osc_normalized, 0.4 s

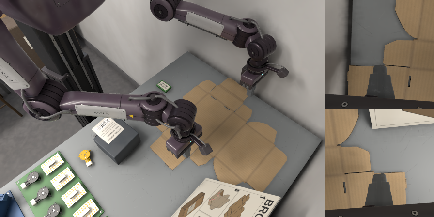R 498 -96 73, 16 -5 -99, -28 -96 0, 0. L 607 251 73, 17 -5 -98, -28 -96 0, 0. Base. Camera 567 -350 749, -28 46 -84, 87 49 -2

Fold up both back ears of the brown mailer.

[0.127, -0.041, -0.152, 0.000, 0.000, 0.000, 1.00, 0.122, -0.006, -0.153, -0.003, 0.008, -0.003, 0.98, 0.000, 0.000, 0.000]
